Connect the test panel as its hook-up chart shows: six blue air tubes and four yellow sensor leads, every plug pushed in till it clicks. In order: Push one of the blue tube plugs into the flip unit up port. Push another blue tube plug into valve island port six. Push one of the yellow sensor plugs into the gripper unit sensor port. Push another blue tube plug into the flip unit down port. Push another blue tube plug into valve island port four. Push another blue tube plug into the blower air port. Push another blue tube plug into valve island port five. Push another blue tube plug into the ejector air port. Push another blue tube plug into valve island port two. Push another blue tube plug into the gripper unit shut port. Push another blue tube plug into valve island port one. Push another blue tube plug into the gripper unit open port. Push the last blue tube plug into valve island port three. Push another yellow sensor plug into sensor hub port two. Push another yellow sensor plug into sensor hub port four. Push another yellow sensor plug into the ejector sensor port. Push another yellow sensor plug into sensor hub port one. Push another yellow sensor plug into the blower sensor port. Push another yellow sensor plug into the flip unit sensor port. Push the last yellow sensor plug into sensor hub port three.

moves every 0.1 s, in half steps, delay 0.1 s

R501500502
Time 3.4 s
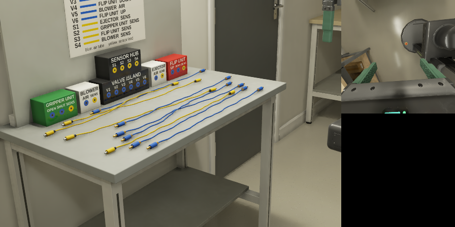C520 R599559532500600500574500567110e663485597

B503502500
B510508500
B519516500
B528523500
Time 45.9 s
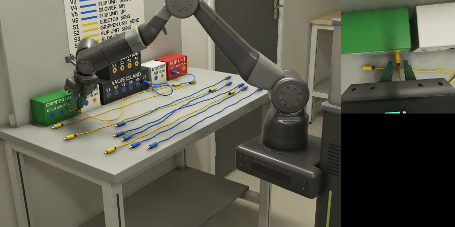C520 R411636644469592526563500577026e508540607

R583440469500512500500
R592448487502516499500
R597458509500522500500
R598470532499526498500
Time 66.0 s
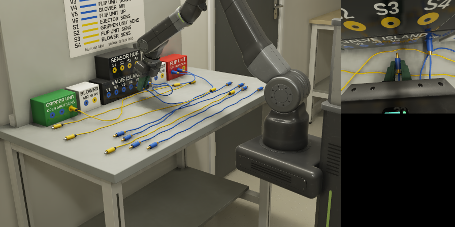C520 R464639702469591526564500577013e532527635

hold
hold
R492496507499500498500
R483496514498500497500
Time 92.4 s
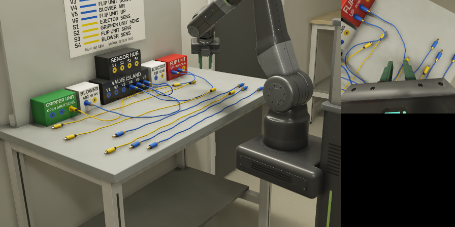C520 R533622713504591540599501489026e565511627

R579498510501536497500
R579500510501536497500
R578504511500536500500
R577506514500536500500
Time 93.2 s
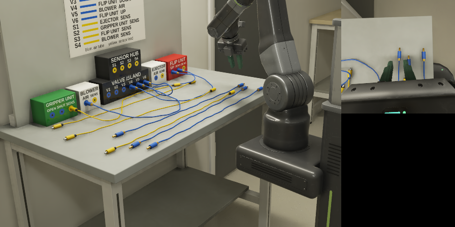C520 R566626720524591533580501439026e570512634

R509550520499510498500
R497532511
R495512503
hold
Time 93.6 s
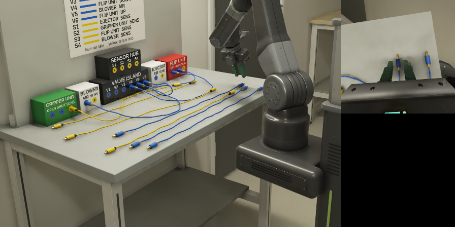C520 R569636725528592529573500432026e567517645

R501498497
hold
hold
R501516497
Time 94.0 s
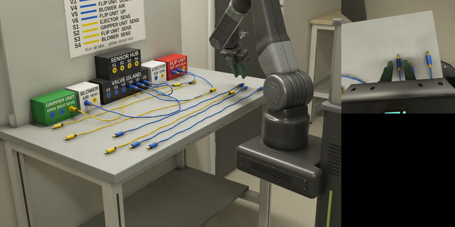C520 R569637725528591530573500432026e566517645

R501534497
R501542497
R501538497
R499524498
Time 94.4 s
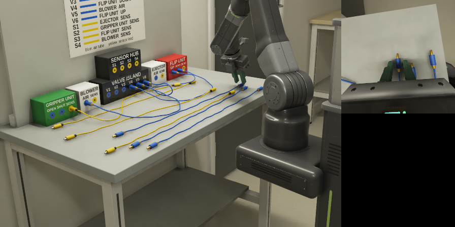C520 R569644725528591529573500432026e565520649

R501512497
hold
R501500497
R499500498501500502474
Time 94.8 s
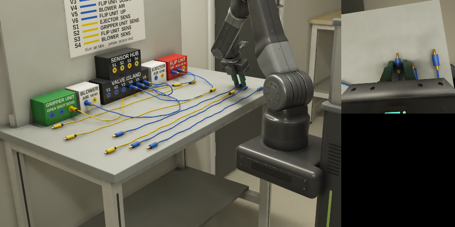C520 R569646725528591530573500432026e564521652

hold
R501498497
hold
hold
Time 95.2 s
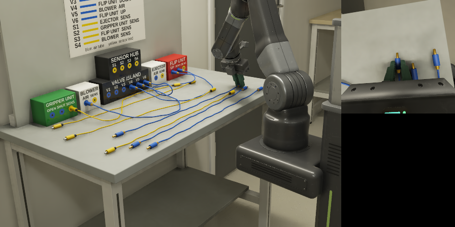C520 R569646725527592530573500432013e564521652

hold
R501494497
R499478498
R495456498
R480432497502492499500
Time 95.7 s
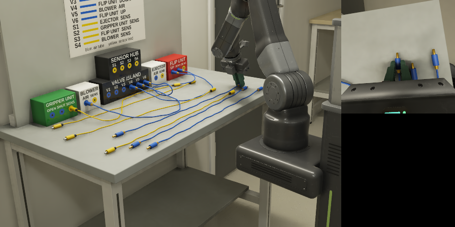C520 R569645725527592530573501432013e564520650

R469420497502480499500
R456432495499470498500
R450450496499466498500
R443466498500462500500
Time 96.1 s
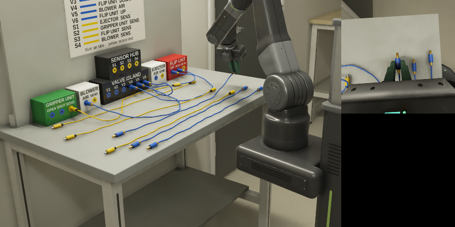C520 R563630724523591534582500442013e567515640

R441476497500462500500
R436486497500462500500
R434492496501462502500
R434494496501462502500
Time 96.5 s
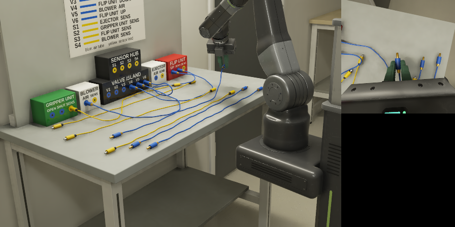C520 R550625724514591539594499467013e566513635

R434496496498462501500
R435498495498462501500
R435500495500462500500
R436498497500462500500
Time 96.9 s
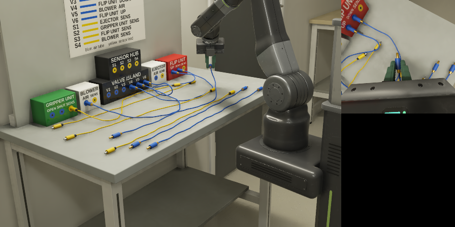C520 R535624723502591541600500495013e563513634

R434500496500462500500
R434500496501462502500
R434502496501460502500
R437502499500462500500
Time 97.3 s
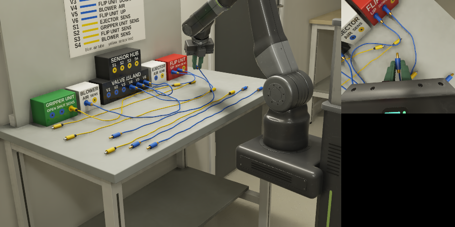C520 R521624723491591540597500523013e559515634

R437506499498462501500
R436512501498462501500
R438516505500462500500
R446526510500462500500
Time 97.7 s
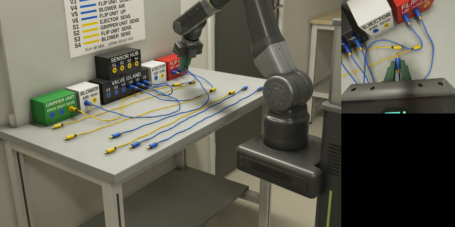C520 R507626723480591535587500550013e554517637

R452536516501462502500
R453546527501466502500
R453548536500470500500
R458534535500482500500
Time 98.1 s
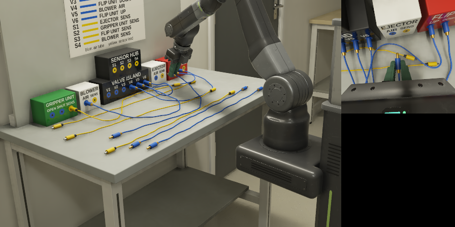C520 R495634727471591529570500572013e547524646

R466514529
R481502515
hold
hold
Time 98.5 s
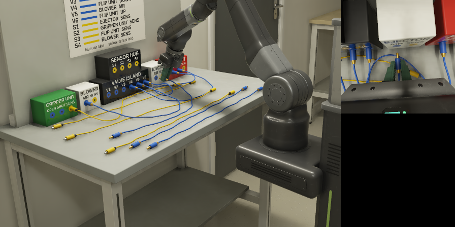C520 R488639733469591526564500577013e542530652

hold
hold
hold
R493498504
R484498512499498498500
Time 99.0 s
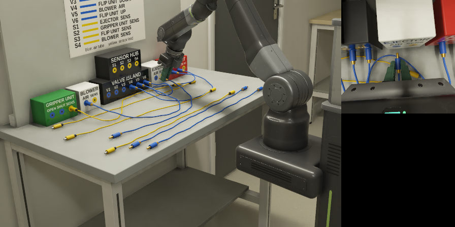C520 R488639733469591526564500577013e542530652

R481500515
R483498514
R485498513
R485498513
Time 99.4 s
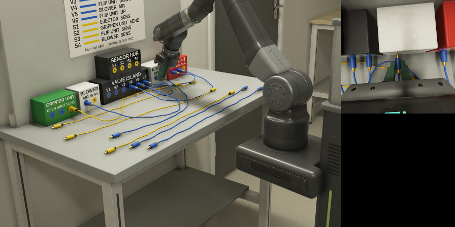C520 R484639736470592525563500577013e540533654

R481498515
R479498516
hold
hold
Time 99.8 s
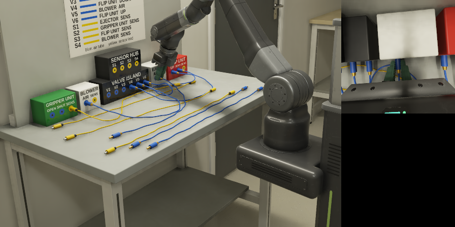C520 R482639738471593524563500577013e538535656

R495498503
R502498496
R504498495
hold
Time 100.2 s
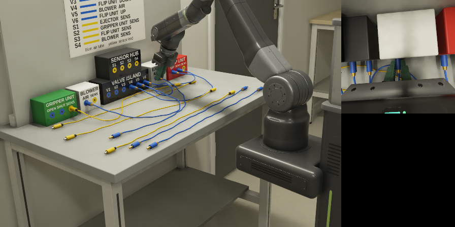C520 R482639738470592525563500577013e538534656

hold
R502498496500500500513
hold
hold
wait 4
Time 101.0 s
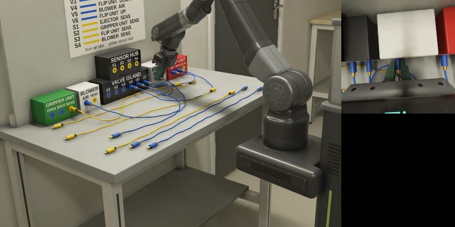C520 R482639738469592526564500577013e538534655

hold
hold
hold
R502496496
R514486488
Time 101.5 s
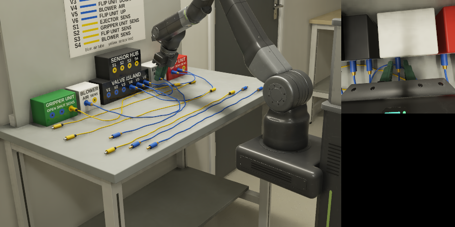C520 R482639738469592526563500577026e538534655

R527474478
R543458462500498500500
R553446447500494500500
R553442431500488500500
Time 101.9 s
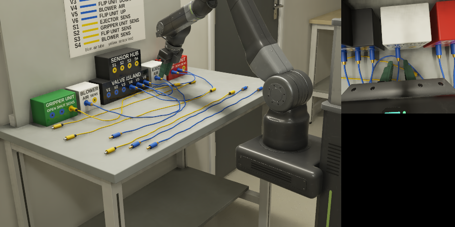C520 R489633732469592525563500578026e543528651

R545446422500480500500
R529454410497474499500
R511462402499470498500
R492474397500468500500
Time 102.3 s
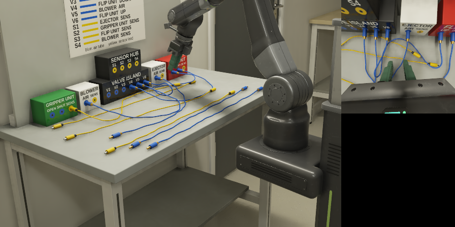C520 R497622714465592520550500587026e555517637

R478484393500468500500
R470494395499468498500
R464498396498468501500
R461500398498466501500
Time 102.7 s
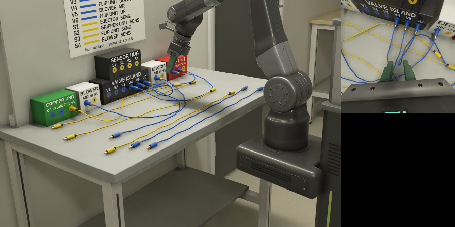C520 R492619692462592512528499596026e560512625

R461498398500466500500
R461498398500468500500
R463500399498468501500
R462500400498468501500
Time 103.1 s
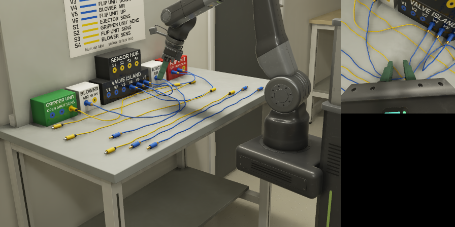C520 R484619670460592502504499600026e561510618

R462498400498468501500
R461498398498468501500
R461500398498468501500
R462500400500468500500
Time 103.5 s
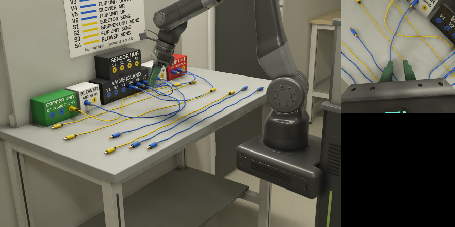C520 R475619648461592493480499598026e560509612

R462498400500468500500
R462498400498468501500
R462500400498468501500
R462502400498468501500
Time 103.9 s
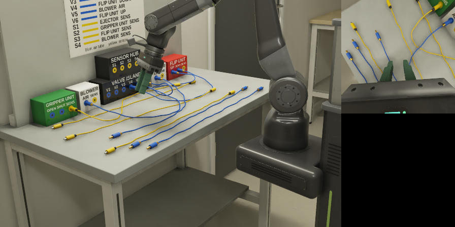C520 R467619627464592484458499591026e557510607

R460504401498468501500
R457514405498470501500
R453528414498472501500
R453552437498478501500
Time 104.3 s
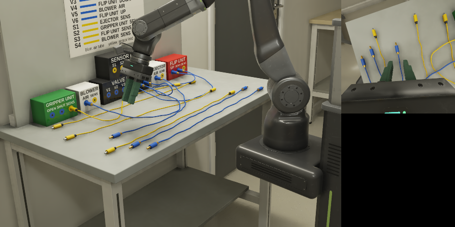C520 R458622606468592475438500579026e551512603

R456568463498484501500
R467562486
R480544502500496500500
R492522507
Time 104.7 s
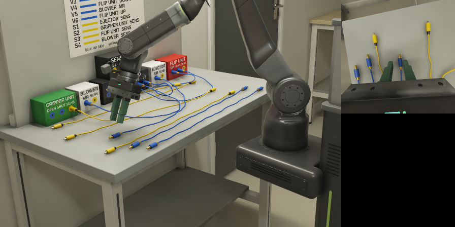C520 R449635599471591472431500572026e536518600

hold
hold
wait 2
R503500501
R505500502
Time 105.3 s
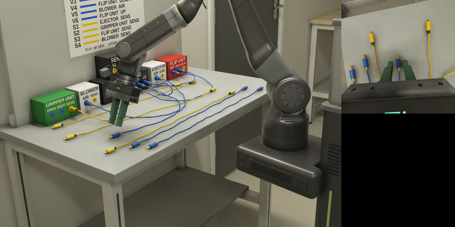C520 R449637599471592472430500571026e533520601

hold
hold
hold
R501516502
R501532502
